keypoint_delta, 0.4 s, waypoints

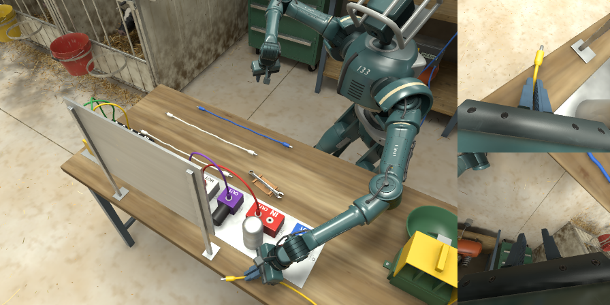R 92 898 1183, -9 91 41, -98 0 -19, 30. L -1 1054 383, -66 75 -8, -13 -1 99, 5. Base. Camera 1889, -5 76 65, 100 6 0

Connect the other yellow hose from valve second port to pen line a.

R500500500 L508478498502500505498500515 B500500500
